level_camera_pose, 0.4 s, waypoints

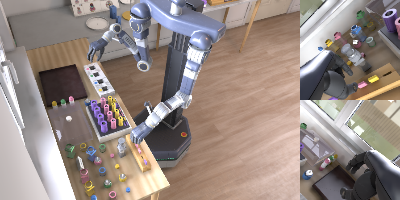R -271 1205 1414, -30 90 -31, -64 -43 -63, 42, tips 15 18 124, 24 75 126, 6 75 125, -10 40 66, -22 39 60. L 14 1325 903, -7 100 -4, 86 8 50, 8, tips 15 -30 124, 15 -64 125, 6 -43 74, -10 -40 66, -22 -39 60. Base. Camera 1442, 5 74 67, 100 -7 0
R432801604470590469436457437042t500500500i500500500m500500500r500500500l500500500 L504831476493600496586508550008t500500500i500500500m500500500r500500500l500500500 B500500500

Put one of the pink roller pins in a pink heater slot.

L504835474493600496586508550008m500499500
